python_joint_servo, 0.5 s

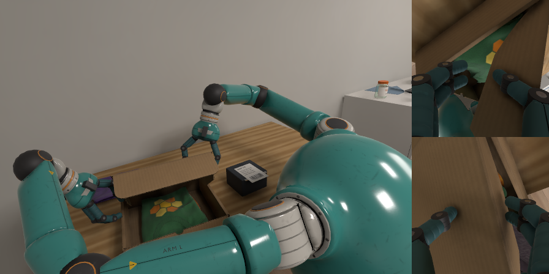R joints 130 49 -62 109 105 -78 -117, 426 72 981, 6 42 -90, -86 -44 -26, 66, tips 0 -41 146, 12 41 147, -12 42 147. L joints 91 82 -34 77 -57 106 -36, 523 318 947, -15 -57 -81, 46 -76 45, 33, tips 0 25 145, 12 -25 146, -12 -25 146. Torso joints 324. Base. Camera -27 561 1362, 59 -71 -39, -79 -61 -9
right.servo_j([2.274, 0.857, -1.087, 1.904, 1.835, -1.357, -2.036])
right.gripper.move(0.066)
right.move_thumb(0.000, -0.041, 0.146)
right.move_index(0.012, 0.041, 0.147)
right.move_middle(-0.012, 0.042, 0.147)
left.servo_j([1.585, 1.438, -0.591, 1.344, -0.987, 1.848, -0.632])
left.gripper.move(0.033)
left.move_thumb(0.000, 0.025, 0.145)
left.move_index(0.012, -0.025, 0.146)
left.move_middle(-0.012, -0.025, 0.146)
torso.move(0.324)
base.move(0.000, 0.000, 0.000)

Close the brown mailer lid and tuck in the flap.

right.servo_j([2.258, 0.855, -1.102, 1.955, 1.786, -1.326, -1.984])
right.gripper.move(0.050)
right.move_thumb(0.000, -0.040, 0.146)
right.move_index(0.012, 0.040, 0.146)
right.move_middle(-0.012, 0.036, 0.146)
left.servo_j([1.572, 1.422, -0.612, 1.329, -1.008, 1.874, -0.658])
left.gripper.move(0.036)
left.move_thumb(0.000, 0.029, 0.146)
left.move_middle(-0.012, -0.024, 0.146)
